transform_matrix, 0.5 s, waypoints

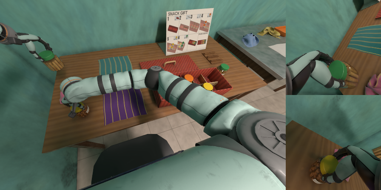R 418 227 77, 0 0 -100, 51 86 0, 50, tips 13 9 105, 18 72 105, 3 71 105. L 643 292 233, 0 0 -100, -94 34 0, 50, tips 12 -8 105, 18 -71 106, 3 -70 105. Base. Head -17 52. Camera 135 -20 542, 48 -18 -86, -29 -96 4
right matrix: -0.862 0.507 0.002 0.418 0.507 0.862 -0.003 0.227 -0.003 -0.001 -1.000 0.077; gripper: 0.050; thumb: 0.013 0.009 0.105; index: 0.018 0.072 0.105; middle: 0.003 0.071 0.105
left matrix: -0.341 -0.940 -0.003 0.643 -0.940 0.341 -0.002 0.292 0.003 0.002 -1.000 0.233; gripper: 0.050; thumb: 0.012 -0.008 0.105; index: 0.018 -0.071 0.106; middle: 0.003 -0.070 0.105
base: 0.000 0.000 0.000
head: -0.300 0.902

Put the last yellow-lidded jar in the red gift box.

right matrix: -0.856 0.516 0.003 0.418 0.516 0.856 -0.001 0.225 -0.003 0.001 -1.000 0.111; gripper: 0.036; thumb: 0.013 0.023 0.103; index: 0.017 0.062 0.105; middle: 0.003 0.065 0.104
left matrix: -0.334 -0.943 -0.004 0.643 -0.943 0.334 -0.001 0.292 0.002 0.003 -1.000 0.233; gripper: 0.036; thumb: 0.013 -0.031 0.101; index: 0.017 -0.059 0.105; middle: 0.004 -0.062 0.104
base: 0.000 0.001 0.000
